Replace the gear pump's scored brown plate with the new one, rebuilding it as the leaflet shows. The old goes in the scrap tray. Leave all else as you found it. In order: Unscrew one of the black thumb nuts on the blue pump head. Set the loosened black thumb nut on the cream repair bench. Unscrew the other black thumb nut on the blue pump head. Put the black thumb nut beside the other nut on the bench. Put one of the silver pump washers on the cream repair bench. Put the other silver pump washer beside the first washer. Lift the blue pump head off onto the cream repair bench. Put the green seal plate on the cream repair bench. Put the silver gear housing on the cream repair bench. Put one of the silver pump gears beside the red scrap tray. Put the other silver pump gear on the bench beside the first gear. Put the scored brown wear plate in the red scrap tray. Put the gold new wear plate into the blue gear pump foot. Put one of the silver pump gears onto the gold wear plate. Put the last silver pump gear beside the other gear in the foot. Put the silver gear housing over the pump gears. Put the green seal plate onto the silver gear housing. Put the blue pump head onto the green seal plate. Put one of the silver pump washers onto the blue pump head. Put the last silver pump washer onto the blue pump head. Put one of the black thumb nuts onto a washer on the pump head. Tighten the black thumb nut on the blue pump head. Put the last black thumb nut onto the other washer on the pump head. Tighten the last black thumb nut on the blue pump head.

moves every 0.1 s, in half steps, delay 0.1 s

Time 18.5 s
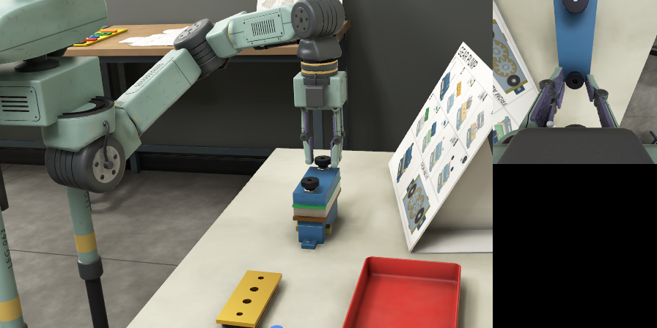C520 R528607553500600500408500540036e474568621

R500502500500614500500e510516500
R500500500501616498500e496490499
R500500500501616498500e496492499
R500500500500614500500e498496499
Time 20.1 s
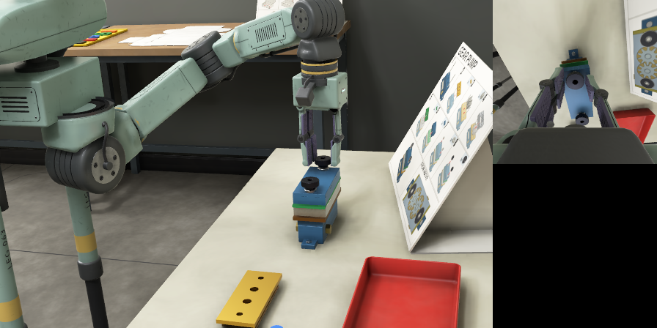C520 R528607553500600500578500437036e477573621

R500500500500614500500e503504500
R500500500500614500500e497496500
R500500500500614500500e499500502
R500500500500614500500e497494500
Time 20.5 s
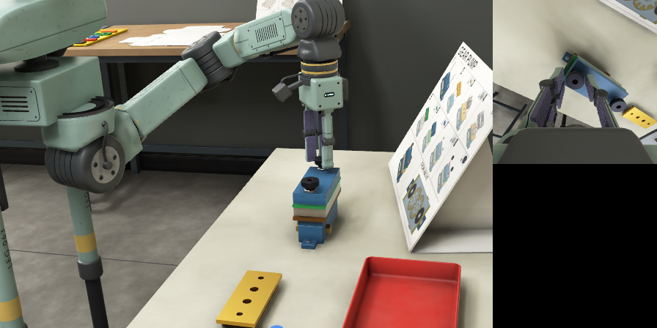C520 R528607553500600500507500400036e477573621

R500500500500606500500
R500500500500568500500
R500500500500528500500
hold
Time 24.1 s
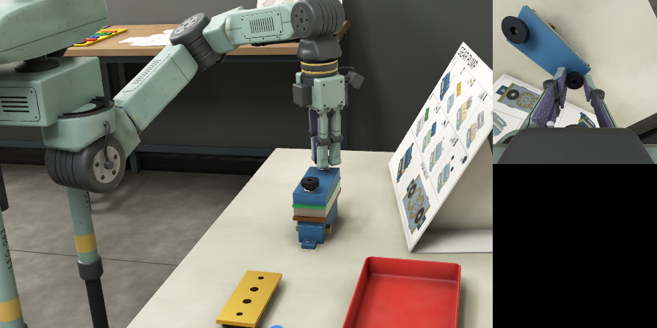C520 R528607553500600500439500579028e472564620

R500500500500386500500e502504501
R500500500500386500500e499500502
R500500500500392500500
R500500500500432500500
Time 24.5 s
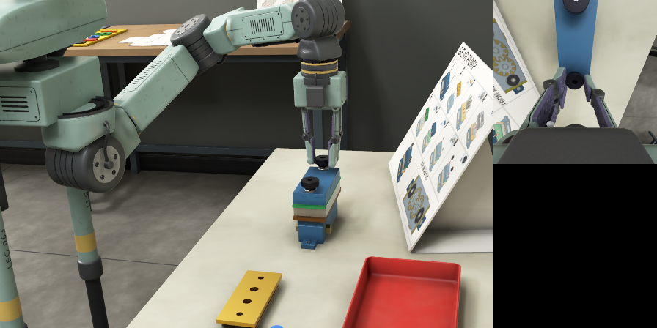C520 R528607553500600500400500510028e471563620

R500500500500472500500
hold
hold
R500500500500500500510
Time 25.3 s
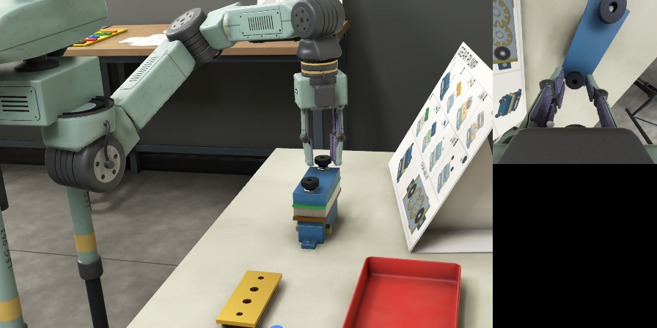C520 R528607553500600500401500488036e470561620

R500500500500546500500
R501500498500588500500
R501500498500610500500e527550507
R500500500500616500500
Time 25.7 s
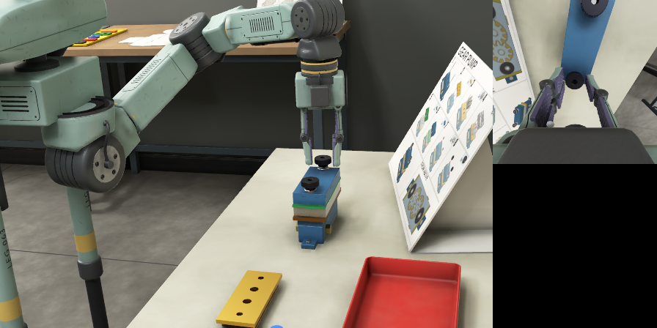C520 R528607552500600500405500530036e474568621

R500500500500614500500
R500500500501614498500e509518502
R500500500501614498500e506514502
R500500500500612500500e500498500
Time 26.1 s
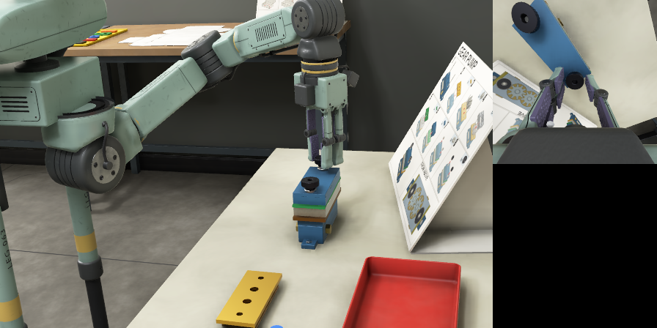C520 R528607553500600500449500586036e477573621

R500502500500612500500e498496499
R500500500500614500500e496492499
R500500500500616500500e500502500
R500500500500616500500e500498500
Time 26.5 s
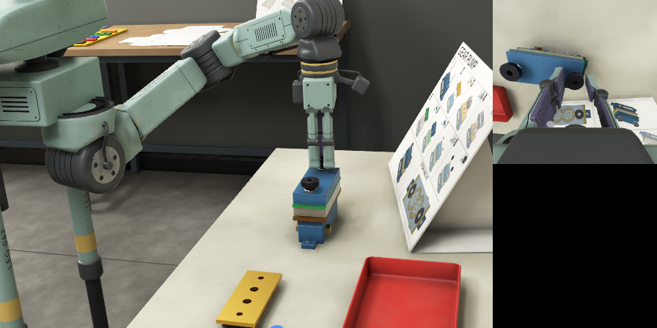C520 R528607553500600500527500596036e476573621

R500500500500616500500e502504501
R500500500501614498500e500498500
R500500500500616500500e502504501
R500500500500616500500e500500500
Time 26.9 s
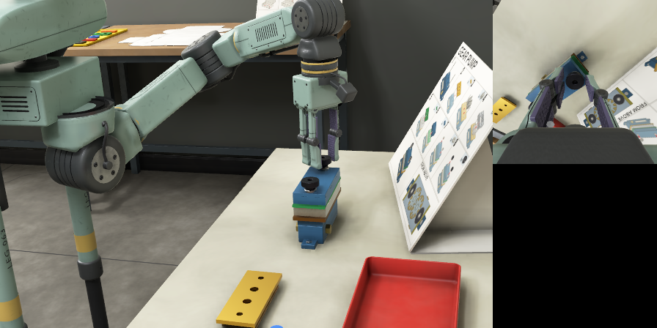C520 R528607553500600500594500535036e477573621

R500500500500614500500e496494499
R500500500500616500500e497498500
R500500500500614500500e500500500
R500500500500614500500e502504501
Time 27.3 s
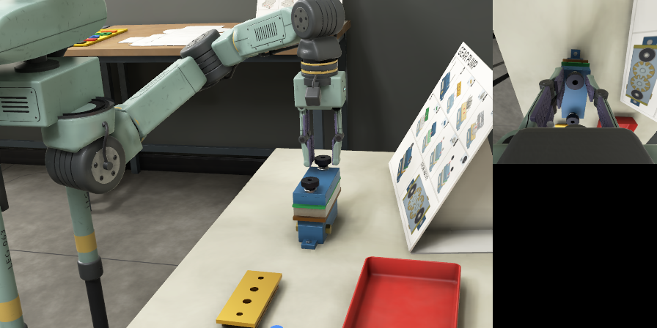C520 R528607553500600500593500464036e476573621

R500500500501614498500e499500502
R500500500500614500500e502504501
R500500500500614500500e500500500
R500500500500616500500e500500500
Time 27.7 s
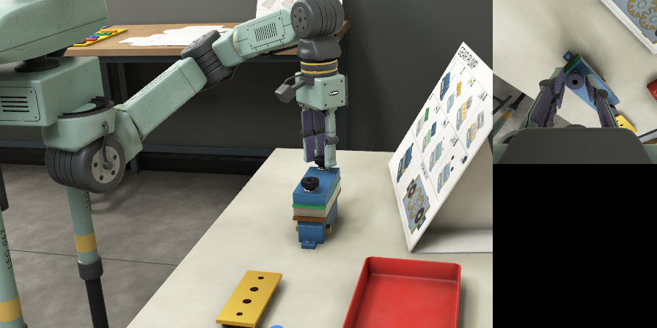C520 R528607553500600500537500407036e477573621

R500500500500614500500e500500500
R500500500500608500500e500500500
R500500500500568500500
hold
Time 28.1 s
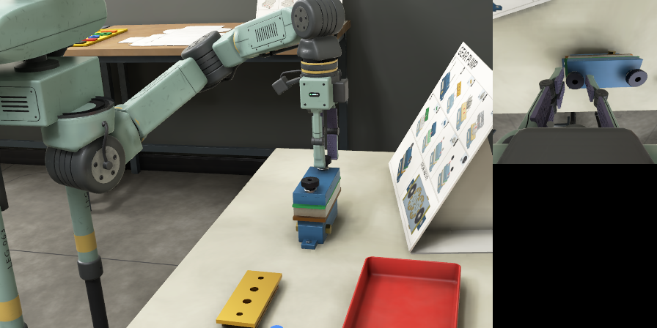C520 R528607553500600500458500409036e477574621

R500500500500504500500
R500500500500500500487
hold
hold
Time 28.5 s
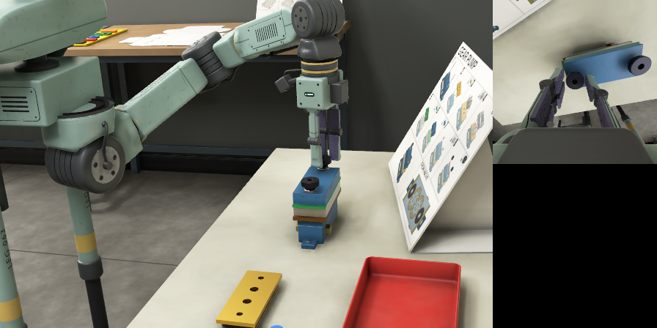C520 R528607553500600500448500415032e477574621

hold
hold
R500500500500500500491
R500500500500492500500
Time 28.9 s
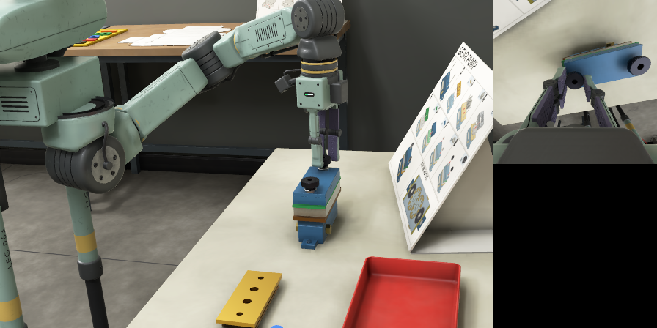C520 R528607552500600500448500415028e477574621

R500500500500454500500
R500500500500412500500
R500500500500390500500
R502500501500386500500e472450494
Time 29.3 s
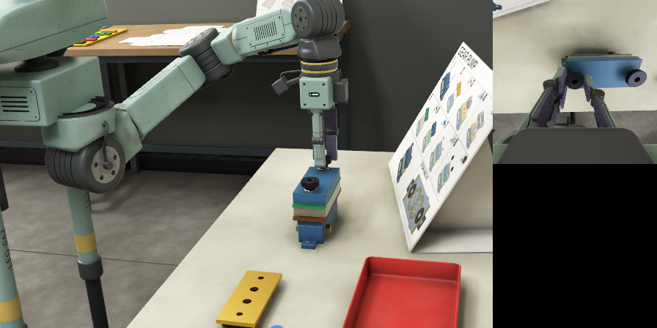C520 R528607552500600500486500401028e474569621

R502500501500384500500e485472496
R502500501500384500500e494490498
R500500500500386500500e500500500
R499500502500386500500e502504501
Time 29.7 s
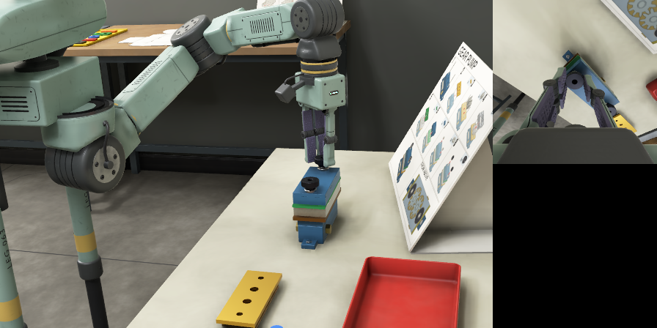C520 R528606552500600500564500423028e472565621

R499500502499386502500e500500500
R499500502499386502500e498498499
R499500502500386500500e496494499
R499500502500386500500e502502501
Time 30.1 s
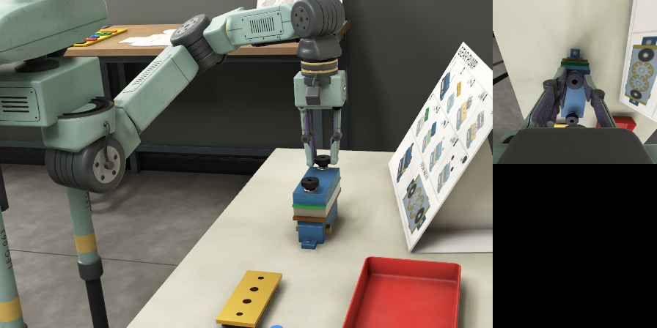C520 R528606552500600500599500485028e472565621

R499500502499386502500e500500500
R499500502499384502500e500500500
R499500502500384500500e502504501
R499500502499384502500e503502500
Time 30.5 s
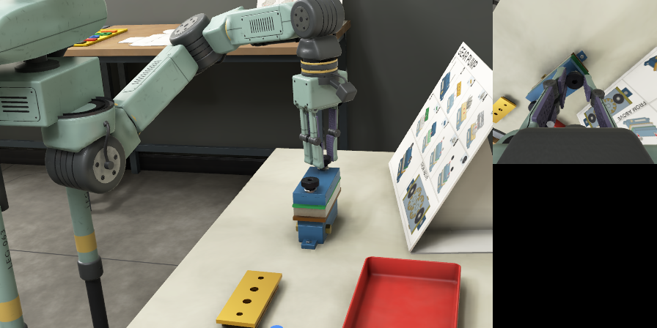C520 R528606552501600500571500571028e472565621

R499500502499388502500e503504500
R500500500499386502500e500500500
R500500500499386502500e502502501
R500500500500384500500e497496500
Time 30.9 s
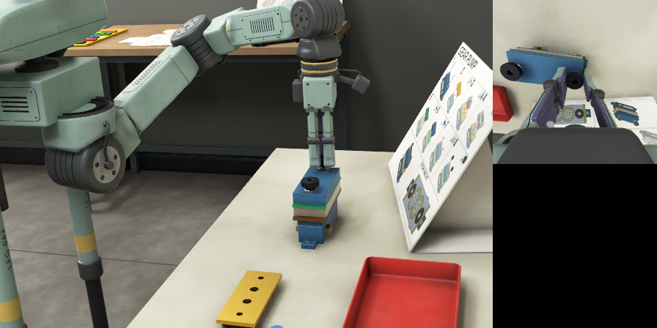C520 R528606553500600500497500600028e472565621

R500500500500386500500e498498499
R500500500500384500500e500502500
R500500500500386500500e499500502
R500500500499384502500e502504501
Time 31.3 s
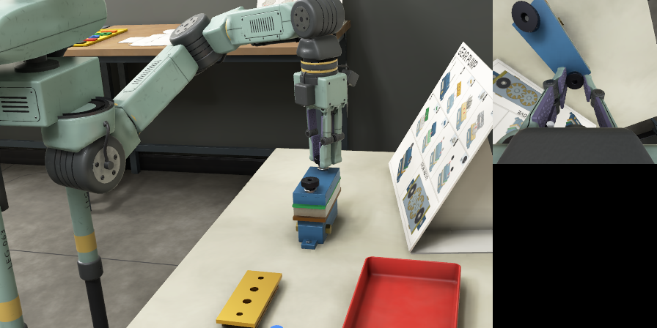C520 R528606553500600500432500573028e472564620

R500500500500386500500e496492499
R500500500500394500500e491486498
R500500500500430500500
R500500500500474500500
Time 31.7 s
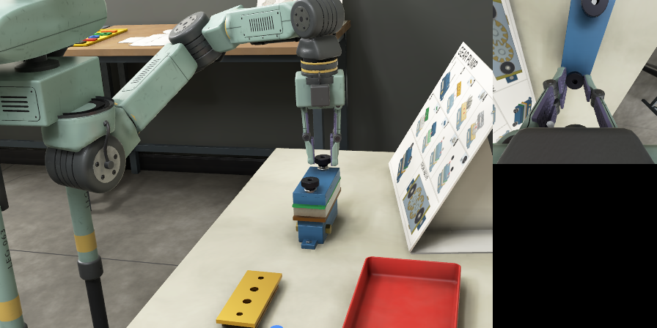C520 R528606553500600500400500494028e471562620

hold
hold
R500500500500500500510
R500500500500500500508
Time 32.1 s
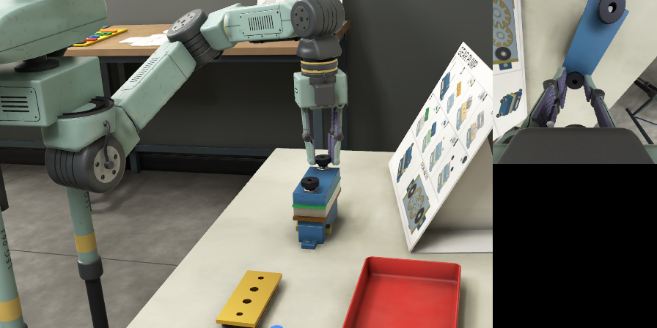C520 R528606553500600500401500489028e470562620

hold
hold
R500500500500508500500
R500500500500546500500e514526505
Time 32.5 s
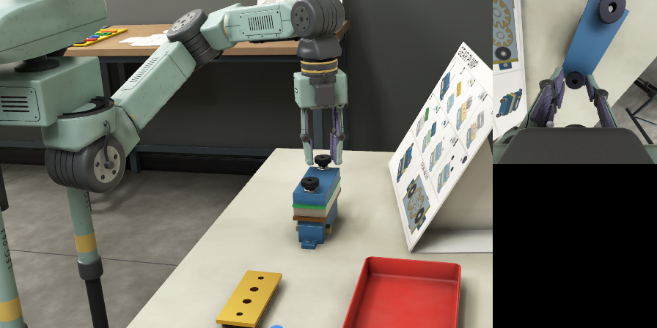C520 R528606553500600500401500489036e470562620

R500500500500588500500
R500502500500610500500
R500500500500614500500
R500500500500614500500
